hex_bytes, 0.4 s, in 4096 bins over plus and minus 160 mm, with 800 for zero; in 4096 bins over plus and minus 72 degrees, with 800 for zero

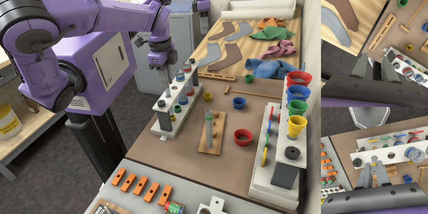R -43 388 606, -1 100 0, 44 1 90, 17. L 136 347 922, 0 100 1, -11 1 -99, 37. Base. Camera 583, -10 63 77, 99 16 0

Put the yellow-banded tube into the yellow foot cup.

7FC806933800800800E1F8008008008008008009AD800800800
